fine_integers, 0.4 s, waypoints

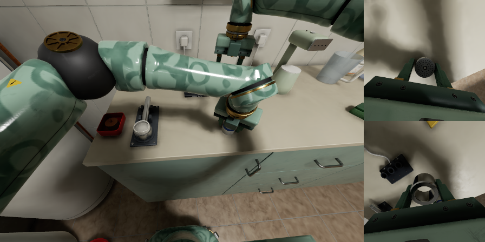R 624 -204 130, 0 0 -100, -32 -95 0, 57. L 450 -192 30, 29 -19 -94, -58 -82 -1, 50. Base. Head -4 49. Camera 194 -6 358, 66 -5 -75, -7 -100 0
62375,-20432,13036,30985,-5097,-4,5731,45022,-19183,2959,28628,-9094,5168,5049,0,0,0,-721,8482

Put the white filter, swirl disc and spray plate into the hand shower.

62390,-20515,13029,30983,-5098,-3,4807,44985,-19197,2788,28635,-9038,5127,3749,13,30,-1,-717,8477
